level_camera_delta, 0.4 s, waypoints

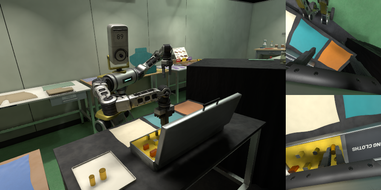R 97 470 849, 0 100 0, 80 0 59, 15. L 181 275 1342, 0 100 0, 53 0 85, 110. Base. Camera 557, -2 31 95, 100 6 0

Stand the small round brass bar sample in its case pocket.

R500510500500500500495 L500500500 B500500500
